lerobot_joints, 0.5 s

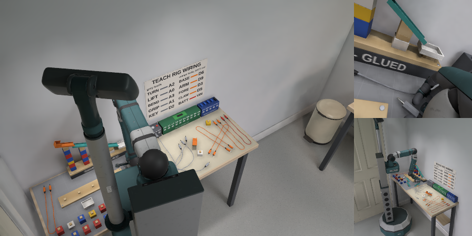R joints -5 76 122 -57 23, 448 60 -4, 5 24 -97, 97 -23 0, 11, tips 17 29 106, 18 65 108, 7 43 74. Torso joints 796. Base. Camera -613 160 1449, 66 -24 -71, -34 -94 1
{"j1.pos": -4.9, "j2.pos": 76.2, "j3.pos": 121.8, "j4.pos": -56.9, "j5.pos": 22.8, "grip.pos": 11, "thumb_x.pos": 17.4, "thumb_y.pos": 28.6, "thumb_z.pos": 106.4, "index_x.pos": 17.7, "index_y.pos": 65.3, "index_z.pos": 108.0, "middle_x.pos": 6.6, "middle_y.pos": 43.2, "middle_z.pos": 74.4, "t1.pos": 795.8, "forward.pos": 0.0, "left.pos": 0.0, "turn_left.pos": 0.0}

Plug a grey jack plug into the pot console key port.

{"j1.pos": -4.5, "j2.pos": 76.8, "j3.pos": 121.4, "j4.pos": -57.3, "j5.pos": 22.9, "grip.pos": 1, "thumb_x.pos": 17.4, "thumb_y.pos": 33.6, "thumb_z.pos": 106.4, "index_x.pos": 19.0, "index_y.pos": 55.9, "index_z.pos": 107.9, "middle_x.pos": 6.6, "middle_y.pos": 43.2, "middle_z.pos": 74.5, "t1.pos": 795.7, "forward.pos": 0.0, "left.pos": 0.0, "turn_left.pos": 0.0}
